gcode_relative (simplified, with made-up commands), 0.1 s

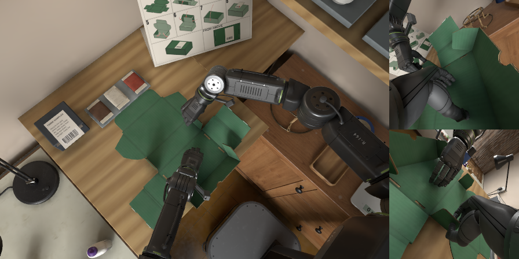R 633 -101 41, 8 -5 -100, 1 100 -5, 1, tips 14 27 90, 16 45 92, 5 36 62, -9 34 55, -18 33 50. L 516 12 14, 3 0 -100, -37 93 -1, 67, tips 12 2 104, 18 -79 105, 3 -77 105, -11 -79 102, -23 -80 90. Base. Camera 442 169 943, 17 -26 -95, -72 -69 6

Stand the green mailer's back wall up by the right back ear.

T1 G91 G1 X-6.3 Y0.7 Z4.1 A-0.3 B-2.5 C0.0 S0.0
T1 M100 (thumb) 0.0 1.8 0.0
T2 G91 G1 X0.0 Y0.0 Z0.0 A0.0 B0.0 C0.0 S64.8
